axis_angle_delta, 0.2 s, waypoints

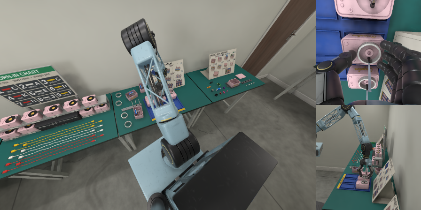R 620 -298 879, 1 0 -100, 97 -23 1, 62, tips 0 -41 176, 30 36 177, 0 44 178, -30 36 177. Camera 1 161 1699, 50 -34 -80, -57 -82 0

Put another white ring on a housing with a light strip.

position: 0.0 0.0 0.0; gripper: 7.6; thumb: 0.0 -0.9 0.0; index: 0.0 0.8 0.1; middle: 0.0 0.4 0.0; ring: 0.0 0.8 0.1
